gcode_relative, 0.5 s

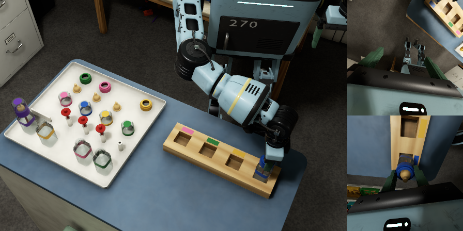R 520 59 915, 1 0 -100, -100 4 -1, 45. L 273 207 1197, 0 0 -100, 0 -100 0, 110. Base. Camera 1186 -163 2019, -59 -7 -81, -12 99 0

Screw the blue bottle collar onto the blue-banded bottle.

T1 G91 G1 X-1.3 Y1.4 Z-0.2 A0.1 B0.1 C-10.9 S36.9
